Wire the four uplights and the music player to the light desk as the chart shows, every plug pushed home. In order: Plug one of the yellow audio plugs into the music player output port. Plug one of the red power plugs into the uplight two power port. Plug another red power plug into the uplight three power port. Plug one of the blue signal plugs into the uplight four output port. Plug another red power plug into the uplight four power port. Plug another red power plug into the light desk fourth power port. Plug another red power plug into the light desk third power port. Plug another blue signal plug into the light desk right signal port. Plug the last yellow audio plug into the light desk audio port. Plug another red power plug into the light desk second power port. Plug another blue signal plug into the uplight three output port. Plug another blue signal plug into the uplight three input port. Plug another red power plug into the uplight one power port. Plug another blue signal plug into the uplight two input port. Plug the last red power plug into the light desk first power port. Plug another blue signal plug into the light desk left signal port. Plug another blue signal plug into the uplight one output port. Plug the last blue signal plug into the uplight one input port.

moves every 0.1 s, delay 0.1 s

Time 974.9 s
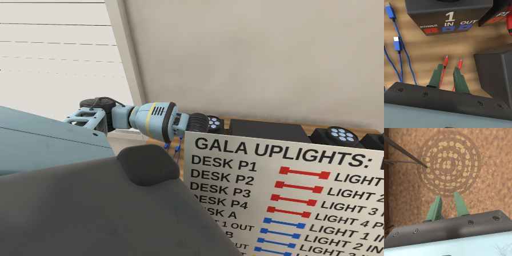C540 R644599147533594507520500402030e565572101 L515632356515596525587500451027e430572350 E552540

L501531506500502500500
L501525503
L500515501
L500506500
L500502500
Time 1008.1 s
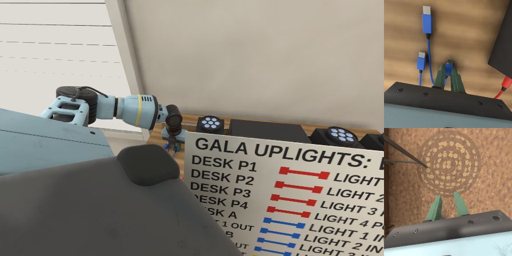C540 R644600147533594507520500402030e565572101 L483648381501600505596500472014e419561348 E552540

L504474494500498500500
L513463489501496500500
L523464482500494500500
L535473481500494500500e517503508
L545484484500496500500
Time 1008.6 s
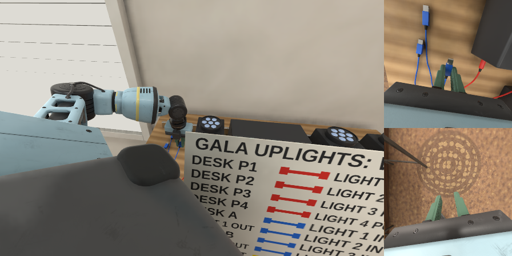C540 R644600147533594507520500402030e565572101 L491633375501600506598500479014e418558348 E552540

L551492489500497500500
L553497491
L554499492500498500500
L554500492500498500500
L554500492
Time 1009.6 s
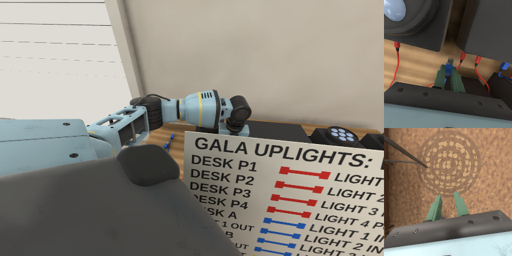C540 R644599147533594507520500402030e565572101 L549630365500600505599501486014e472572352 E552540

L541503499
L533502499
L518501500
L505500500
L500500500500500499500
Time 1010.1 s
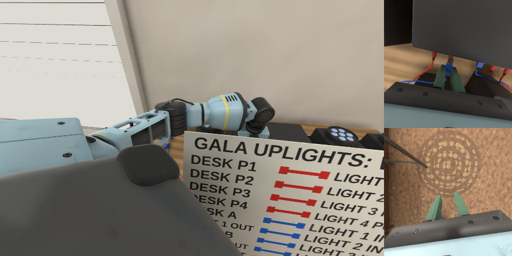C540 R644599147533594507520500402030e565572101 L562631365500600505599501486014e487572348 E552540

hold
hold
hold
hold
L509503500
L519507501
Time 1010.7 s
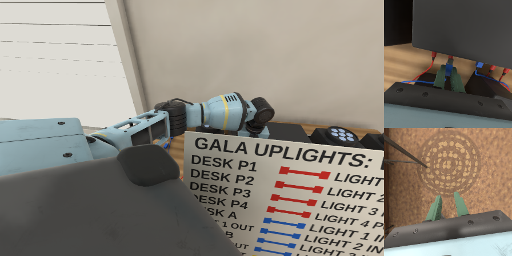C540 R644599147533594507520500402030e565572101 L564632365501600505599500486014e488573347 E552540

L524510500
L522512501
L515515502
L508515503
L504510504
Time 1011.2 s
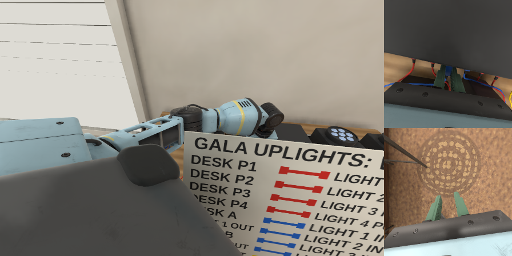C540 R644599147533594507520500402030e565572101 L573639366500600505599500486014e500574340 E552540

L502503505
L501500505500500500500
L501500506
hold
hold
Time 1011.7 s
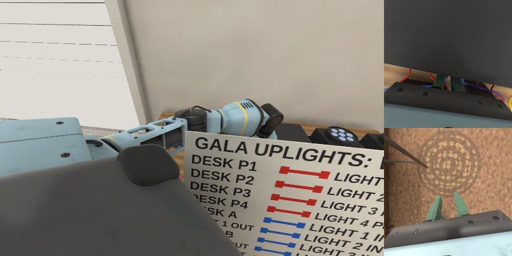C540 R644599147533594507520500402030e565572101 L574639368500600505599500486014e502573339 E552540

hold
hold
L500501506
L501500509
L501500510
L501501512
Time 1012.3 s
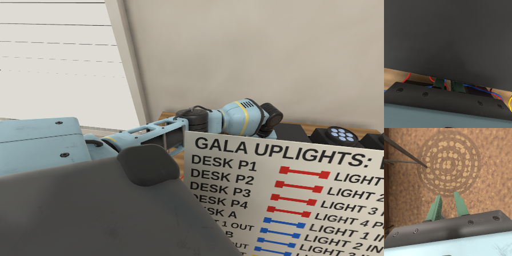C540 R644599147533594507520500402030e565572101 L574639370500600504599501486014e504573338 E552540

hold
hold
hold
L500501503
L500500499
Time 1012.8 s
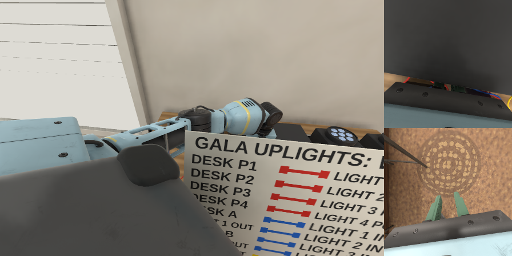C540 R644599147533594507520500402030e565572101 L574639371500600504599501486014e504573338 E552540

L500500498
hold
hold
L500500499500500500515
L500500500500500500512
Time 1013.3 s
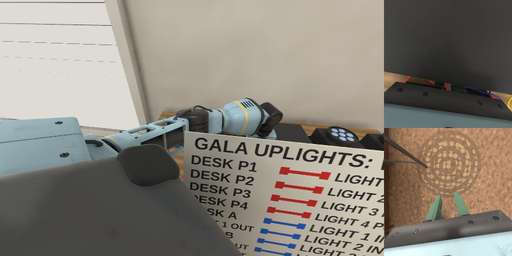C540 R644599147533594507520500402030e565572101 L574639370501600506599500486014e503573338 E552540

hold
L499498500
L497488497e492494508
L491478493e482491515
L478477491
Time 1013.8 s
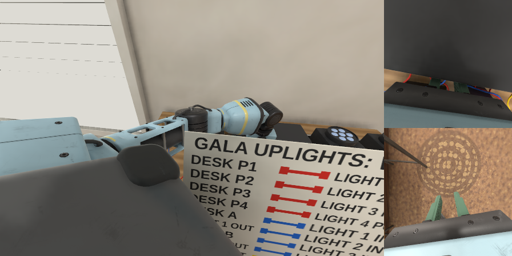C540 R644599147533594507520500402030e564572101 L573636369501600506599500486026e499571341 E552540

L465483490
L455490494500500500500
L451494500501500500500
L448498505502500500500
L447500507502500500500
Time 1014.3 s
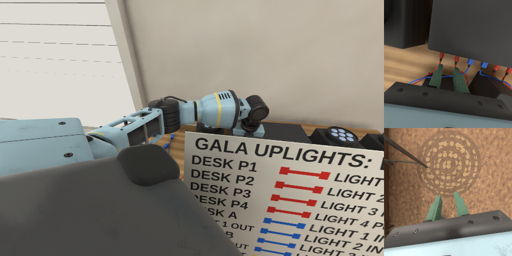C540 R644600147533594507520500402030e565572101 L555629366501600507599500486026e478572351 E552540

L447501507502500500500e447493509
L447501508502501500500
L447501508502501500500
L447500508502500500500
L447500507503500500500
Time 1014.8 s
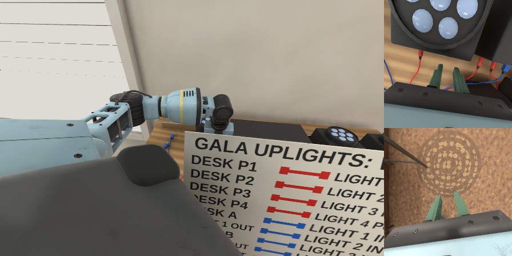C540 R644599147533594507520500402030e565572101 L524629370502599512599500485026e443567354 E552540

L448500507503500500500
L448501510502500500500
L449501513502501500500
L453501521503501500500
L457501529504500500504
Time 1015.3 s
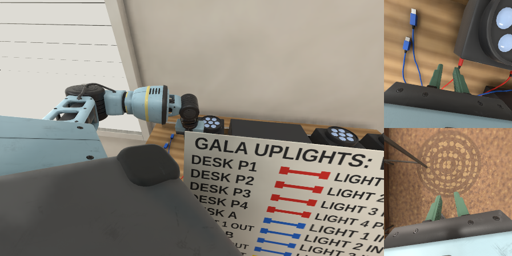C540 R644599147533594507520500402030e565572101 L499629375503599516599500484026e423560350 E552540

L462502536504500499500
L466502540504501499500
L473502536504501500500
L479501529504500500500
L488500517
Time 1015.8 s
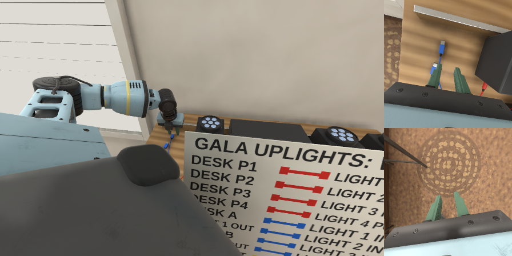C540 R644599147533594507520500402030e565572101 L478630395504597524599500483030e412553345 E552540

L495500506
hold
hold
L500500500
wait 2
L500513506
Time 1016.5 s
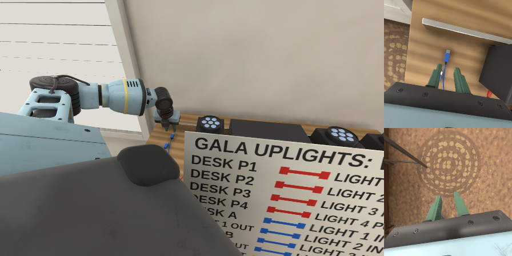C540 R644599147533594507520500402030e565572101 L476630398504597525599500483030e412552345 E552540

L500526512500498500500
L499535513
L499535512500498499500
L499526507
L500516502
